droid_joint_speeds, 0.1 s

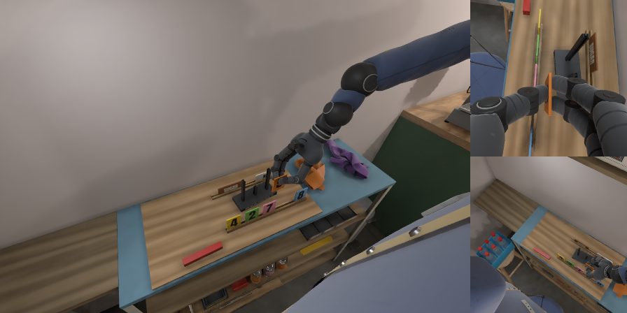R joints 95 59 -118 137 -41 -10 157, 505 -133 170, 8 50 -86, 100 0 9, 0, tips 0 -10 175, 15 10 177, -15 10 177. Torso joints 853. Camera 133 195 701, 68 -29 -68, -40 -91 -1

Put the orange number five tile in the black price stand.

[0.18, -0.35, 0.20, -0.15, -0.13, 0.28, 0.27, 1.00, 0.000, 0.000, 0.000, 0.000, 0.000, 0.000, 0.000, 0.000, 0.000, 0.007]
